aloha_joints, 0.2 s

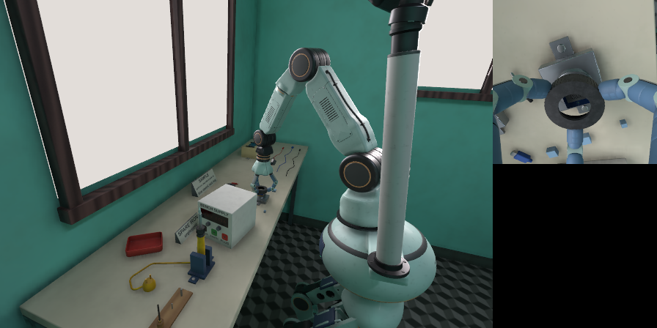R joints 24 24 120 8 27 -166, 357 -175 831, 0 0 -100, -70 71 0, 50, tips 0 -34 139, 29 16 136, -28 16 135. Torso joints 237. Base. Camera 35 777 1343, 36 -86 -36, -91 -40 4
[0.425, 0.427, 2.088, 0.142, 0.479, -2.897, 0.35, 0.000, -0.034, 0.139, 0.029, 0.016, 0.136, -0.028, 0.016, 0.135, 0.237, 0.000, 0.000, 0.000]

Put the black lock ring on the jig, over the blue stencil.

[0.424, 0.438, 2.088, 0.144, 0.468, -2.898, 0.25, 0.000, -0.022, 0.134, 0.015, 0.008, 0.130, -0.015, 0.009, 0.129, 0.237, 0.000, 0.000, 0.000]
